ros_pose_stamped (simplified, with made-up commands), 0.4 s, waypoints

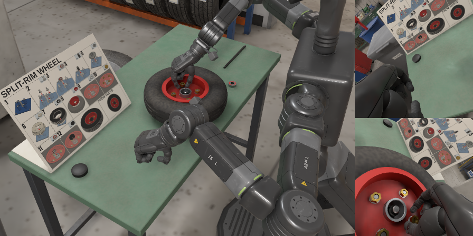R 473 -37 84, 0 0 -100, 82 57 0, 9, tips 15 29 125, 15 63 125, 6 44 74, -10 40 66, -21 39 60. L 372 421 169, 0 0 -100, -100 0 0, 9, tips 18 -30 106, 18 -65 108, 6 -43 74, -10 -40 66, -22 -39 59. Base. Camera 42 1039 940, 29 -69 -66, -92 -39 0
right_pose: {position: {x: 0.4732, y: -0.0368, z: 0.0838}, orientation: {x: 0.462, y: 0.887, z: 0.001, w: 0.000}}
right_gripper: {position: 0.0094}
right_thumb: {thumb_x: 0.0146, thumb_y: 0.0288, thumb_z: 0.1245}
right_index: {index_x: 0.0154, index_y: 0.0626, index_z: 0.1252}
right_middle: {middle_x: 0.0063, middle_y: 0.0438, middle_z: 0.0742}
right_ring: {ring_x: -0.0098, ring_y: 0.0401, ring_z: 0.0661}
right_little: {little_x: -0.0213, little_y: 0.0393, little_z: 0.0599}
left_pose: {position: {x: 0.3722, y: 0.4213, z: 0.1690}, orientation: {x: -0.707, y: 0.707, z: -0.001, w: 0.002}}
left_gripper: {position: 0.0094}
left_thumb: {thumb_x: 0.0176, thumb_y: -0.0295, thumb_z: 0.1062}
left_index: {index_x: 0.0179, index_y: -0.0646, index_z: 0.1077}
left_middle: {middle_x: 0.0064, middle_y: -0.0433, middle_z: 0.0740}
left_ring: {ring_x: -0.0098, ring_y: -0.0404, ring_z: 0.0662}
left_little: {little_x: -0.0215, little_y: -0.0388, little_z: 0.0594}
base: {forward: 0.0000, left: 0.0000, turn_left: 0.000}

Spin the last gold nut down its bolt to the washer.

right_pose: {position: {x: 0.4702, y: -0.0582, z: 0.0840}, orientation: {x: 0.463, y: 0.887, z: 0.001, w: 0.000}}
right_gripper: {position: 0.0076}
right_thumb: {thumb_x: 0.0156, thumb_y: 0.0314, thumb_z: 0.1239}
right_index: {index_x: 0.0153, index_y: 0.0631, index_z: 0.1252}
right_middle: {middle_x: 0.0068, middle_y: 0.0438, middle_z: 0.0740}
right_ring: {ring_x: -0.0099, ring_y: 0.0402, ring_z: 0.0660}
right_little: {little_x: -0.0211, little_y: 0.0388, little_z: 0.0595}
left_pose: {position: {x: 0.3719, y: 0.4215, z: 0.1690}, orientation: {x: -0.707, y: 0.707, z: -0.002, w: 0.002}}
left_gripper: {position: 0.0096}
left_thumb: {thumb_x: 0.0175, thumb_y: -0.0299, thumb_z: 0.1063}
left_index: {index_x: 0.0179, index_y: -0.0637, index_z: 0.1077}
left_middle: {middle_x: 0.0064, middle_y: -0.0433, middle_z: 0.0742}
left_ring: {ring_x: -0.0099, ring_y: -0.0403, ring_z: 0.0656}
left_little: {little_x: -0.0215, little_y: -0.0390, little_z: 0.0587}
base: {forward: 0.0001, left: 0.0004, turn_left: 0.001}
